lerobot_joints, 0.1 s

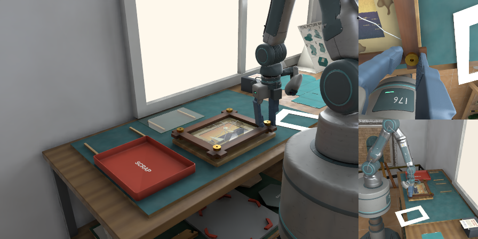R joints 7 24 139 -11 18 -167, 376 -60 73, -2 -6 -100, -17 -98 6, 32. Torso joints 227. Base. Camera -416 672 557, 83 -39 -40, -45 -89 -6
{"j1.pos": 7.5, "j2.pos": 24.2, "j3.pos": 138.7, "j4.pos": -11.2, "j5.pos": 17.9, "j6.pos": -167.0, "grip.pos": 36, "t1.pos": 227.4, "forward.pos": 0.0, "left.pos": 0.0, "turn_left.pos": 0.0}

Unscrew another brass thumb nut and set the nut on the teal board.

{"j1.pos": 7.8, "j2.pos": 24.2, "j3.pos": 138.7, "j4.pos": -10.3, "j5.pos": 18.5, "j6.pos": -157.9, "grip.pos": 36, "t1.pos": 227.4, "forward.pos": 0.0, "left.pos": 0.0, "turn_left.pos": 0.0}
